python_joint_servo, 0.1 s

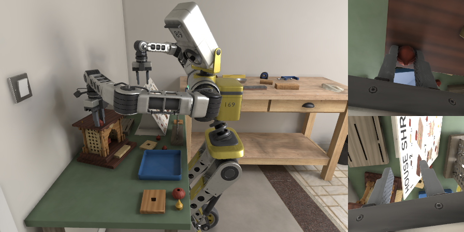R joints 143 62 -123 111 -63 97 127, 370 -294 308, 0 0 -100, -99 -12 0, 42. L joints 98 21 -90 74 -83 95 -147, 518 91 218, -1 0 -100, -35 -94 0, 26. Torso joints 363. Base. Camera 167 999 633, 1 -92 -39, -100 -1 0
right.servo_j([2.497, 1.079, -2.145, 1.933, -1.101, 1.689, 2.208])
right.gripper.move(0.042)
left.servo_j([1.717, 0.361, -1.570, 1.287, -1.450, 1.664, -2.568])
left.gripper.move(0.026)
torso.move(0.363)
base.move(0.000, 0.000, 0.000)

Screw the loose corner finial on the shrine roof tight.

left.servo_j([1.716, 0.360, -1.570, 1.283, -1.451, 1.664, -2.572])
left.gripper.move(0.042)
